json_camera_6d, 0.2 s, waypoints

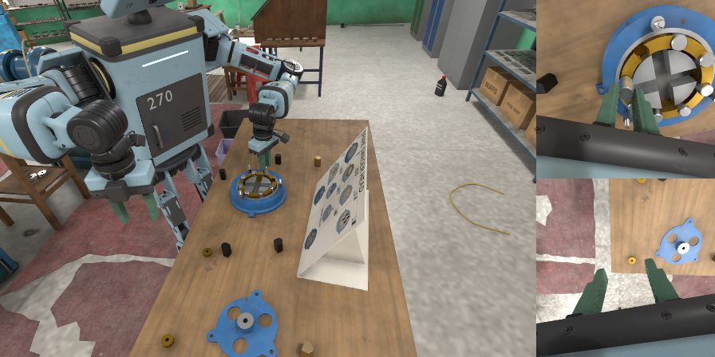R -269 77 626, 6 79 62, 99 -11 4, 51. L -10 -51 1115, 5 78 62, -63 51 -58, 19. Base. Camera 745, -6 -78 -62
{"right": {"position": [-0.269, 0.077, 0.626], "rotation": [-0.101, -0.610, 0.786, 0.993, -0.108, 0.044], "gripper": 0.051}, "left": {"position": [-0.010, -0.051, 1.115], "rotation": [0.773, 0.363, -0.521, -0.633, 0.507, -0.585], "gripper": 0.019}, "base": [0.000, 0.000, 0.000]}

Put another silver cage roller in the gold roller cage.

{"right": {"position": [-0.269, 0.077, 0.626], "rotation": [-0.101, -0.610, 0.786, 0.993, -0.108, 0.044], "gripper": 0.051}, "left": {"position": [-0.010, -0.047, 1.119], "rotation": [0.772, 0.363, -0.522, -0.633, 0.507, -0.585], "gripper": 0.000}, "base": [0.000, 0.000, 0.000]}
